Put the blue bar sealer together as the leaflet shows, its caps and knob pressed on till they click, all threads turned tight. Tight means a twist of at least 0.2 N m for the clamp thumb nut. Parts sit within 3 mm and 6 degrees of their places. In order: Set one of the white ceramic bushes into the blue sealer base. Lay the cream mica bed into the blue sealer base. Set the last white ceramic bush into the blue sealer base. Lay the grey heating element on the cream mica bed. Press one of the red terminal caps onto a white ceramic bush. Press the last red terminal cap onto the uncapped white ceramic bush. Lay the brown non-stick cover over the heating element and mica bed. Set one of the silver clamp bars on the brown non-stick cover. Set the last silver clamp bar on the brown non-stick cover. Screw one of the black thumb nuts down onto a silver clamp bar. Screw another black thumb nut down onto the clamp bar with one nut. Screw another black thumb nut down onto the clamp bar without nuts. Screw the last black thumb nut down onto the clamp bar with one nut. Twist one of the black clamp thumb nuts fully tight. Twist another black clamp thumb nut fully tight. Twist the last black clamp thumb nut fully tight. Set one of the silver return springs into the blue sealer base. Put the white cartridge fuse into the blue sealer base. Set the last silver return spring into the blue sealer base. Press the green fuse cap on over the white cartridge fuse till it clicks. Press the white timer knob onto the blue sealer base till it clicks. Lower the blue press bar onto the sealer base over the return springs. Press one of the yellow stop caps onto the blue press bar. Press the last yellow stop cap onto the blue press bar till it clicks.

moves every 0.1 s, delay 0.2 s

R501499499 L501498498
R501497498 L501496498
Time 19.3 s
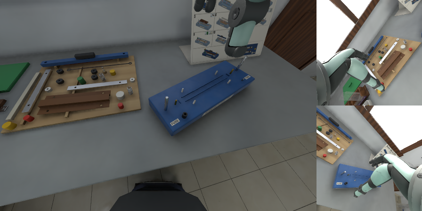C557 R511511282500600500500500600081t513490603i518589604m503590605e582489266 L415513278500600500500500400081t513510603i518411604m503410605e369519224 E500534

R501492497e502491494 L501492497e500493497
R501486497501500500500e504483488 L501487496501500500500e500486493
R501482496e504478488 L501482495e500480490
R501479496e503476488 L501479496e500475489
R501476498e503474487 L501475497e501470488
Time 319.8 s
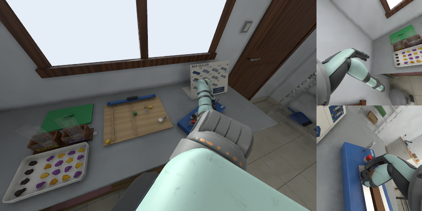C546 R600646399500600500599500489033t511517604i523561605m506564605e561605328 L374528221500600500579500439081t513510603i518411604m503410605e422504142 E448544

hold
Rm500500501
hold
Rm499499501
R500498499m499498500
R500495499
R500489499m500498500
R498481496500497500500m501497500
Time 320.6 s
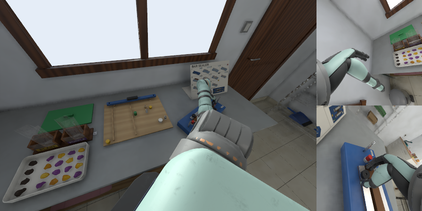C546 R600645399500600500599500489036t512516604i520563605m505567605e561605328 L374528221500600500579500439081t513510603i518411604m503410605e422504141 E448544

R494476489500492500500m501496500e504511486
R491480483500488500500
R489489479500484500500m500498500
R488497477500482500500
R487500477500482500500
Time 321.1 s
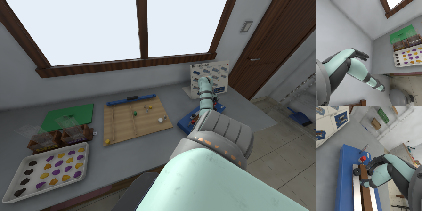C546 R597636394500600500600500503034t512516604i520563605m506563605e562609322 L374528221500600500579500439081t513510603i518411604m503410605e422504141 E448544

R487500477500482501500
R487500477499482501500
R487500477499482500500e512507467
R487500477500482500500e514504466
R487499477500482501500e513502466
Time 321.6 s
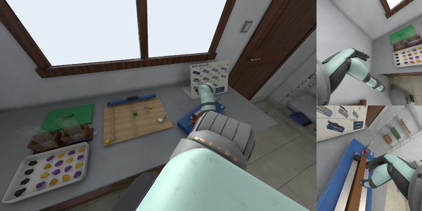C546 R590636381500600500593499537034t512516604i520563605m505562605e565618304 L374528221500600500579500439081t513510603i518411604m503410605e422504142 E448544

R487499477499482501500e513499467
R486500477499482501500e514497467
R487501477500482501500
R487500477500482501500
R487500477499481500500
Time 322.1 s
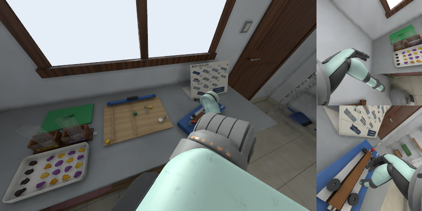C546 R583637369500600500575500567034t512516604i520563605m505562605e573618285 L374528221500600500579500439081t513510603i518411604m503410605e422504142 E448544

R488506480500483500500
R491517484500487501500
R494520490499492501500
R497515496
R499509499500499500500
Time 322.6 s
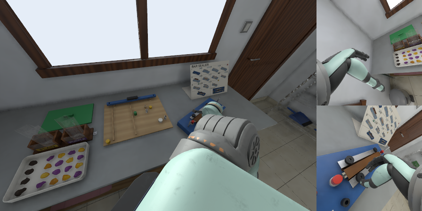C546 R577642358500600500552500585034t512516604i520563605m505562605e578615268 L374528221500600500579500439081t513510603i518411604m503410605e422504142 E448544

R500505500
hold
hold
hold
hold
hold
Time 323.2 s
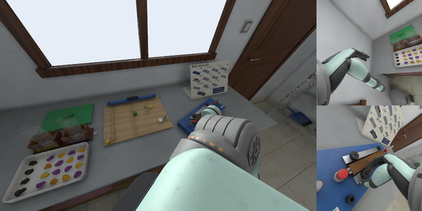C546 R576646358500600500550500586034t512516604i520563605m505562605e578615266 L374528221500600500579500439081t513510603i518411604m503410605e422504142 E448544

hold
R499499501t501505500i500496501m500495500
R499499502
R500499501500500501500m500495500
R500500500500502501500t500504500i500494500m500495500
R500500500500510500500t500504500i500493500m500495500e501500505
R500500500499518500500t500501500m500495500e495505510
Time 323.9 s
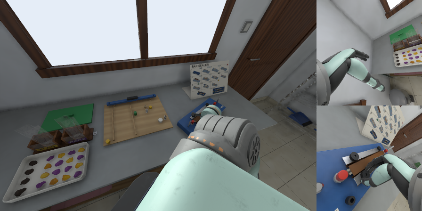C546 R576645358499600500551500586025t513521604i520559606m505557605e578615266 L374528221500600500579500439081t513510603i518411604m503410605e422504142 E448544

R500500500499520500500t500499500i500493499m500500499
R499500500500519500500t501510497i499494498m500494497e486511512
R499499500500516500500t503522493i498490496m499490495e493506511
R499499499500514499500t504530488i497486495m499485494
R500499499500513499500t505526490i498488496m499487495e487508510
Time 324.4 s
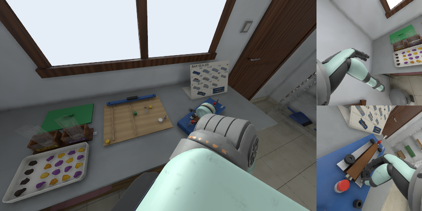C546 R576646358499600500575500566020t511522604i521554606m506555605e574618270 L374528221500600500579500439081t513510603i518411604m503410605e422504142 E448544

R500498500499512500500t506526490i498487496e492505510
R500498500499511500500t508527489i498486495m499486494e495503510
R501499499500511500500
R501499499500511500500t510527489i497487495m499485493
R500498500500510500500
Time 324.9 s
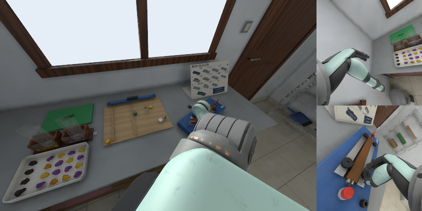C546 R576646358500600500588500547017t508524604i521553605m505555605e569621276 L374528221500600500579500439081t513510603i518411604m503410605e422504142 E448544

R500498500500509500500t512527489
R501499499500509500500e488505508
R501499499500510500500t514528488
R500498499499510500500
Rt516528488
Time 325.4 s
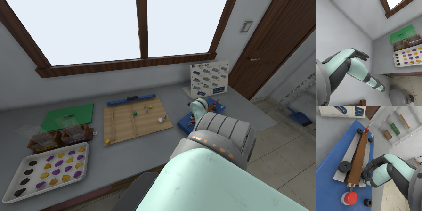C546 R576646358500600500595500531017t506524603i521552605m505555605e562625279 L374528221500600500579500439081t513510603i518411604m503410605e422504142 E448544

R501498499500502500500
hold
Rt518528488i497487495
R500498499500502500500
R500498499500506500500
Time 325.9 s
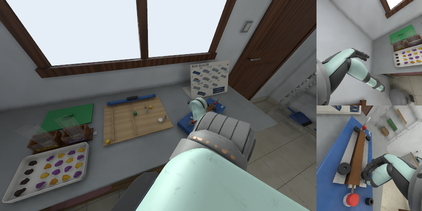C546 R576646358500600500597500525017t506524603i521552605m505555605e558626282 L374528221500600500579500439081t513510603i518411604m503410605e422504142 E448544

R500499499500510500500t518529487
R501499498500512500500
R500499498500512500500t510527488m499484493
hold
Re498500502
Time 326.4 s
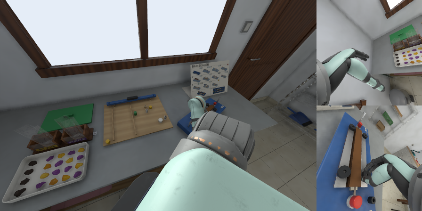C546 R576646358499600500599501511016t513525604i521551605m505556605e553628285 L374528221500600500579500439081t513510603i518411604m503410605e422504141 E448544

R501499497500502500500
hold
Rt510521492i497491496m499486494
Rt504507498i499497499m500495498
Rt500499500i500501500m500501500
Rt500499500i500501500m500501500
Rt501498500i500502500m500502500
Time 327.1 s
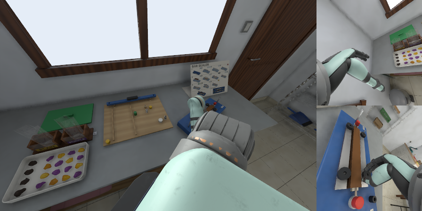C546 R576646358500600500600500508017t512525604i521551605m505557606e551628286 L374528221500600500579500439081t513510603i518411604m503410605e422504141 E448544

Rt501498500i500502500m500502500
Rt501495500i500506500m500505500
Rt501493500i500509500
Rt501492501i499509500m500502500
Ri498504500
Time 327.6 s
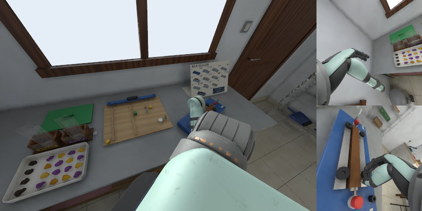C546 R576646358500600500600500507024t512521604i522556605m506560606e550628287 L374528221500600500579500439081t513510603i518411604m503410605e422504142 E448544

Rt502494501
hold
Rt503494500
R499499501
R499498501t503494501
hold
R500497501t501500500
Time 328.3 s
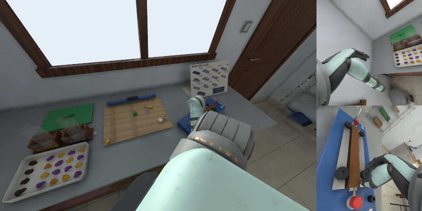C546 R576646358500600500600500507033t511517604i520563605m506562606e550628287 L374528221500600500579500439081t513510603i518411604m503410605e422504142 E448544

R501492500t499504500
R502488501500499500500
R508488506500494500500
R515489511500489500500e528492502
R519493515500485500500
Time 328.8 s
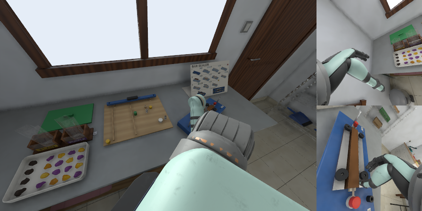C546 R577643358500600500600500507035t513515605i520563605m506562606e549628288 L374528221500600500579500439081t513510603i518411604m503410605e422504142 E448544

R521496517500483500500
R522496517500483500500
R522496517500482500500
R521497517501482500500e540476496
R521497517501483501500
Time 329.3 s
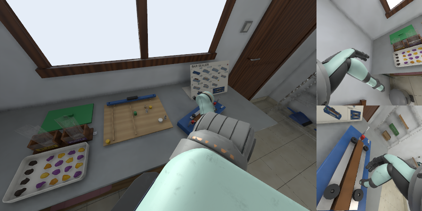C546 R586640367500600499594500534034t513516605i520563605m506562606e568621289 L374528221500600500579500439081t513510603i518411604m503410605e422504142 E448544

R522496517501483501500
R522496518501482500500
R521497518501482500500
R521497517501483500500
R522496517501483500500
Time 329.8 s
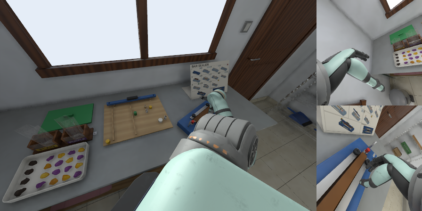C546 R598639377500600499577501564034t513516605i520563605m506562606e585608289 L374528221500600500579500439081t513510603i518411604m503410605e422504142 E448544

R521498517501483500500
R516508513501486500500
R511518509501491500500
R506517504501495500500
R502510501
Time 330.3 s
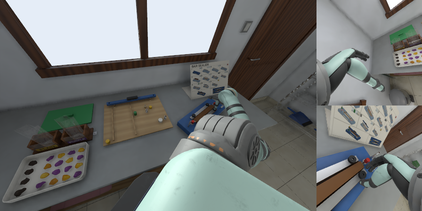C546 R609640386500600499554501584034t513516605i520563605m506562606e592599293 L374528221500600500579500439081t513510603i518411604m503410605e422504142 E448544

R499504500
R499501499
hold
hold
hold
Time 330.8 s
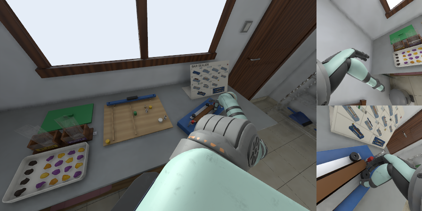C546 R611645387500600500550500586034t513516605i520563605m506562606e592600293 L374528221500600500579500439081t513510603i518411604m503410605e422504142 E448544

Ri500499501
hold
hold
Ri500499500
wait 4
Ri500499499
hold
Ri500498499
hold
hold
Ri500499500
hold
hold
Rt500506500i500496501m500494500
R499499499499500500500
Rt500506500m500494500
R500500499500502500500t500505500i500494500m500494500
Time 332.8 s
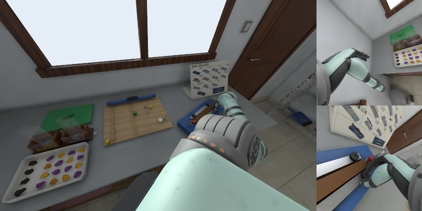C546 R611645387500600500550500586032t513517605i520561605m506561606e592600293 L374528221500600500579500439081t513510603i518411604m503410605e422504142 E448544

R500501500500510500500t500505500i500493500m500498500
R500500500499518500500t500500499i500493499m500499499
R499500500499520500500t500500499i500492499
R499500500500519499500t501508498i499495498m500494498
R499499500500516499500t503520494i498491497m499489496
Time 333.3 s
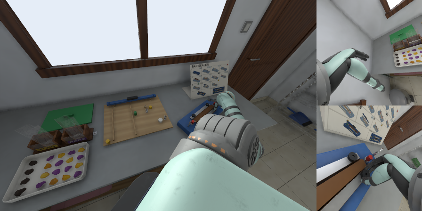C546 R611645387499600500562500578021t512522605i521555606m506556606e590602295 L374528221500600500579500439081t513510603i518411604m503410605e422504142 E448544

R500499499500514500500t505531489i497487495m499485494
R500499499500513500500t506532487i497486495m499485493
R500498499499512500500m499484493
R501499499499511500500
R501499499500511499500
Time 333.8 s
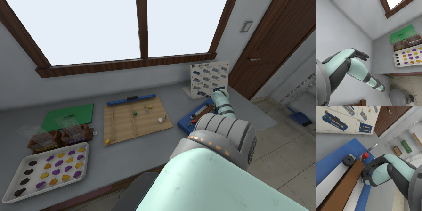C546 R611646387500600500583500556018t511524604i521553605m505555605e584607300 L374528221500600500579500439081t513510603i518411604m503410605e422504142 E448544

R501498498500511499500t508530487
R501499497500510500500
R501499497500510500500
R501498497500510500500t511529487m499482492e495500507
R501499497500509500500
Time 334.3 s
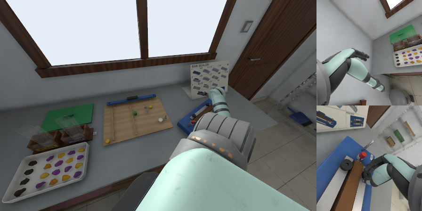C546 R610646387500600500592500539017t508524604i521552605m505556606e579609304 L374528221500600500579500439081t513510603i518411604m503410605e422504141 E448544

R501499497500509500500t513529487
hold
R501498497499503500500
Rt513529487
hold
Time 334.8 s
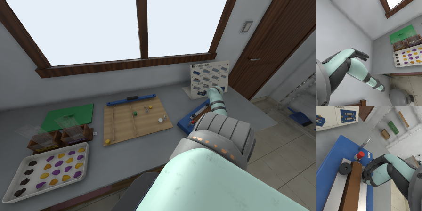C546 R610646387500600500597500525017t508525604i521551605m505556606e576609307 L374528221500600500579500439081t513510603i518411604m503410605e422504141 E448544

Rt510523492i498491497m500486494
Rt503508498i499497499m500495498
Rt499500500i500501500m500501500
Rt499499500i500501500m499501500
R501499497500500500500t500498500i500502500m499502500
Rt500498500i500502500m500502500
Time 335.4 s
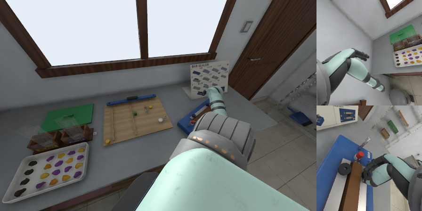C546 R610646387500600500597500524019t508523604i521552605m505557606e576609308 L374528221500600500579500439081t513510603i518411604m503410605e422504141 E448544

Rt501495500i499506500m500505500
Rt503493500i499508500
Rt504496500i499508499m500502499
Ri499504500
Ri500501500
